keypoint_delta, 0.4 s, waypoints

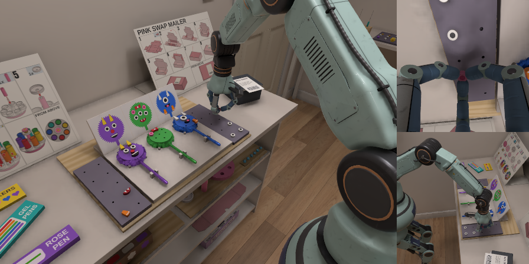R 96 545 816, 1 100 0, -99 1 -11, 10, tips 0 -14 132, 11 6 132, -11 6 132. Base. Camera 606, 3 62 78, 100 -4 0

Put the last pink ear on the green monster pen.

R361480423490501498510501500t500504498i494497495m506497496 B500500500
